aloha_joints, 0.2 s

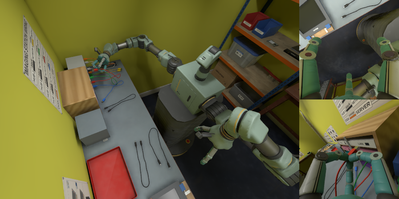R joints 87 84 -94 79 -12 63 -145, 538 -453 1001, 66 75 -2, 36 -35 -86, 1, tips 0 -9 133, 7 3 129, -7 6 134. L joints 154 63 -103 114 -114 160 -101, 270 333 1126, 0 0 -100, 0 -100 0, 142, tips 0 82 147, 71 -41 147, -71 -41 147. Torso joints 222. Base. Camera 630 328 1714, -34 -45 -82, -86 49 9
[2.690, 1.102, -1.797, 1.998, -1.983, 2.792, -1.759, 1.00, 0.000, 0.082, 0.147, 0.071, -0.041, 0.147, -0.071, -0.041, 0.147, 1.510, 1.467, -1.634, 1.384, -0.214, 1.094, -2.532, 0.01, 0.000, -0.009, 0.133, 0.007, 0.003, 0.129, -0.007, 0.006, 0.134, 0.222, 0.000, 0.000, 0.000]

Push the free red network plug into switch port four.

[2.691, 1.102, -1.797, 1.998, -1.983, 2.792, -1.759, 1.00, 0.000, 0.082, 0.147, 0.071, -0.041, 0.147, -0.071, -0.041, 0.147, 1.473, 1.417, -1.636, 1.308, -0.171, 1.117, -2.587, 0.00, 0.000, -0.002, 0.128, 0.003, 0.002, 0.127, 0.003, -0.002, 0.125, 0.222, 0.000, 0.000, 0.000]
